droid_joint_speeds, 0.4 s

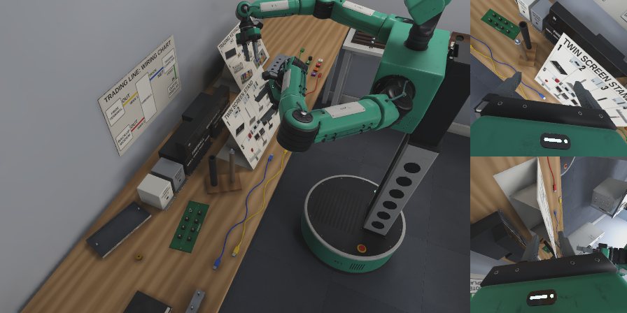R joints 95 13 -96 49 -43 93 -45, 689 -19 325, -43 47 -77, -87 1 49, 40. L joints 112 56 -108 133 66 -92 109, 515 290 318, 47 30 -83, 55 -84 1, 110. Torso joints 677. Base. Camera 156 1261 1192, 29 -60 -75, -90 -43 -1

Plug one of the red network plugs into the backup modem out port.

[0.00, 0.01, 0.00, 0.01, 0.00, 0.00, 0.00, 0.64, 0.00, -0.01, 0.00, 0.00, 0.00, 0.00, 0.01, 0.00, 0.000, -0.010, 0.222, 0.021]
